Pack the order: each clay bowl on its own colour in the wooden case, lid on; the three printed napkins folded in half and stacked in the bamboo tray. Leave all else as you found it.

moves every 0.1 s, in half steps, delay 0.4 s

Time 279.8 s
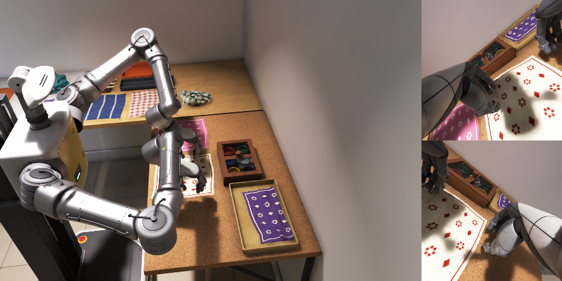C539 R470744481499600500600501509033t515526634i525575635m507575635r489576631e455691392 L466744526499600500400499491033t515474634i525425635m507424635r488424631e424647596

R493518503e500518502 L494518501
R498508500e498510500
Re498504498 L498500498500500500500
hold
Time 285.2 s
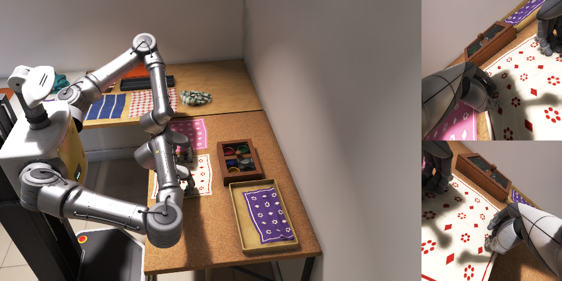C539 R460756490498600500600502510014t517540632i525574635m506567634r489567631e457701403 L458756534499600500400499491020t516466635i525425636m507433635r488433631e423656602

Ri500495500 Lt500494498m500502499
Ri500496499 Lt499508502i501504501m500498501r500497500
R496504499500500500500t500504499m500499499r500497500 L498500498
R496502499500500498500t500499500i500498499m500499499r500499500 L496502497500500498500
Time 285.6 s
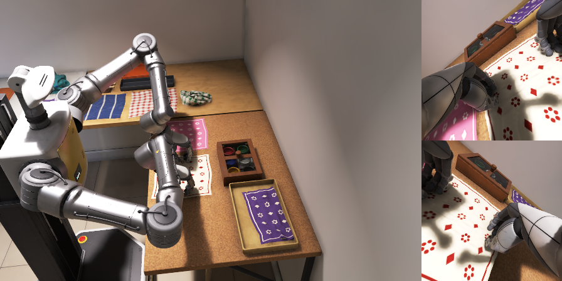C539 R460756490498600500600502510018t516536634i525573635m506567635r489567631e457701403 L458756534498600500400498491013t517460633i525428635m507435635r488435631e423656602

R496502499t500503499i500495499m500499499r500497500 L496504497501500496500
R496502499498500498500t500506499i500493499m500498500 L496504497501500496500
R496502499499500496500t500508498m500498500 Li500499500
Rt500505499i499494499 Li500499500
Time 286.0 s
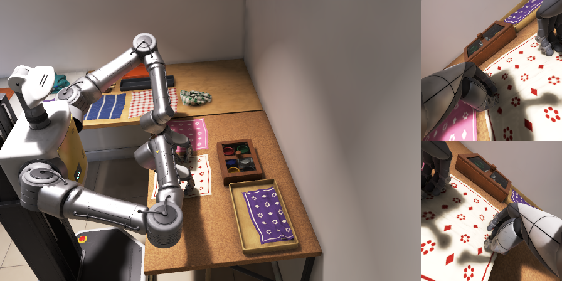C539 R460756490499600500600501509018t516535634i525572636m506566635r489566631e457701403 L458756534498600500400498491012t516463634i525434635m507434635r488433631e423656602

Rt499496502i500501500m500500501r500502500 L496502497t500498500i500502500m500501500r500504500
R496502499t499496501i500499500m500501500r500499500 L494502497500500498500t501494498i500504499m500502499r500507500
Rt499495502i500500501m500500501r500499500 Lt501490497i499507498m500503499
R494502497t500498501i500497500m500499500r500499500 L494502497t501490497m500503499
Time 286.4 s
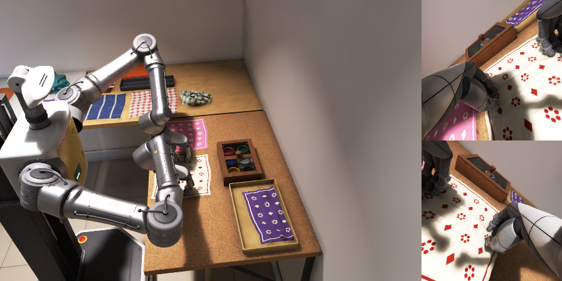C539 R460756490501600500600499509009t517541633i525568635m506564635r489563631e457701404 L458756534501600500400501490015t516465634i525434636m507433636r488433631e423656602

Rt500501501i500495500m500496500r500498500 L494502499t500494499
R492504499i500494500 L494502499t499498499
R492504499t500502500i499496499m500499500r500497500 L492502499t499498500r500501500
R492504499t501508497i499492497m500498499r500496500 Lt499498500i500504499m500501500
